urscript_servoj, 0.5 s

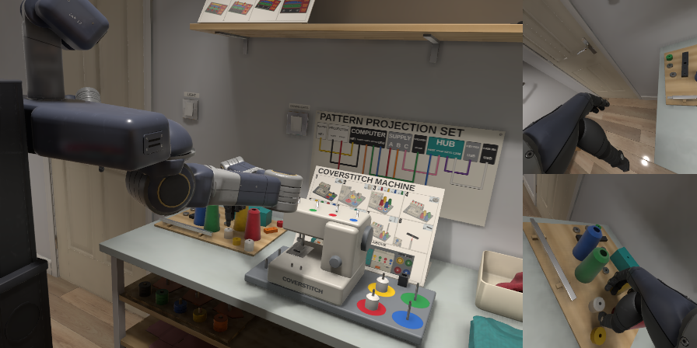R joints 30 79 -92 71 64 -51 28, 643 -110 77, 0 0 -100, 94 34 0, 40, tips 15 19 124, 24 75 125, 6 75 125, -10 41 66, -21 39 60. L joints 58 95 -72 109 -117 99 -104, 488 271 251, 0 0 -100, -86 -50 0, 96, tips 15 12 123, 21 -106 124, 4 -106 125, -13 -107 122, -28 -104 102. Torso joints 543. Base. Camera -527 -616 579, 92 31 -25, 34 -94 6
servoj([0.5231, 1.3870, -1.6031, 1.2334, 1.1124, -0.8875, 0.4938]) # right
rq_move(148) # right
set_thumb([0.015, 0.019, 0.124]) # right
set_index([0.024, 0.075, 0.125]) # right
set_middle([0.006, 0.075, 0.125]) # right
set_ring([-0.010, 0.041, 0.066]) # right
set_little([-0.021, 0.039, 0.060]) # right
servoj([1.0051, 1.6529, -1.2492, 1.9084, -2.0344, 1.7258, -1.8158]) # left
rq_move(0) # left
set_thumb([0.015, 0.012, 0.123]) # left
set_index([0.021, -0.106, 0.124]) # left
set_middle([0.004, -0.106, 0.125]) # left
set_ring([-0.013, -0.107, 0.122]) # left
set_little([-0.028, -0.104, 0.102]) # left
set_torso([0.543])
set_base([0.000, 0.000, 0.0000])

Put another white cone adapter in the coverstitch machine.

servoj([0.5099, 1.3181, -1.6512, 1.1847, 1.0634, -0.8107, 0.4999]) # right
rq_move(184) # right
set_thumb([0.015, 0.028, 0.124]) # right
set_index([0.023, 0.067, 0.125]) # right
set_middle([0.006, 0.068, 0.125]) # right
set_ring([-0.010, 0.041, 0.065]) # right
set_little([-0.021, 0.039, 0.059]) # right
servoj([1.0043, 1.6544, -1.2477, 1.9069, -2.0327, 1.7268, -1.8167]) # left
set_torso([0.542])
set_base([0.000, 0.000, -0.0001])
